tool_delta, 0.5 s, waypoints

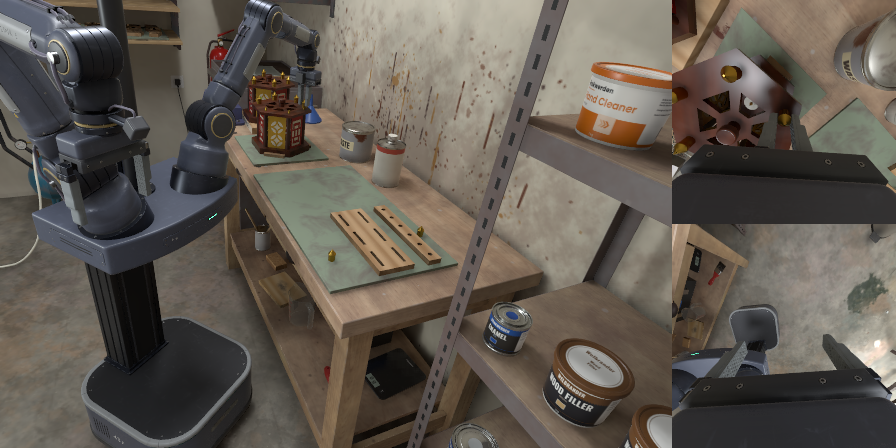R -322 359 614, 0 100 0, -46 0 -89, 110. L -77 461 1657, 0 100 0, 88 0 -48, 18. Base. Camera 1546, 5 51 86, 100 -10 0

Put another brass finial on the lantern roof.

R500500500500500500500 L501501504500500500515 B500500500
